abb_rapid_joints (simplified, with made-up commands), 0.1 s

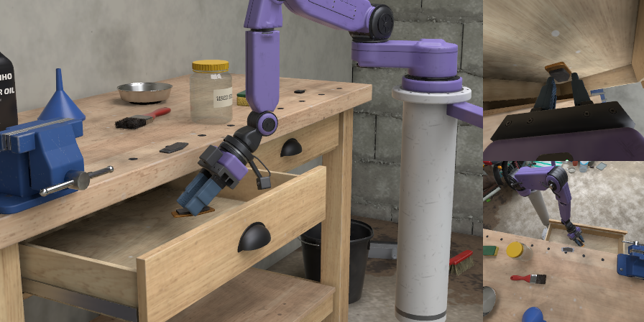R joints 31 -56 66 113 12 -48 0, 547 96 799, 72 17 -67, -23 97 0, 32. Camera 796 1564 1266, -23 -94 -25, -97 24 -1
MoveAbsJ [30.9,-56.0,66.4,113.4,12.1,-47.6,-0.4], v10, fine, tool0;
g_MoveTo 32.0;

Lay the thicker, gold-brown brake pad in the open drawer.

MoveAbsJ [30.5,-54.8,74.0,107.6,9.5,-49.6,0.6], v400, fine, tool0;
g_MoveTo 22.1;
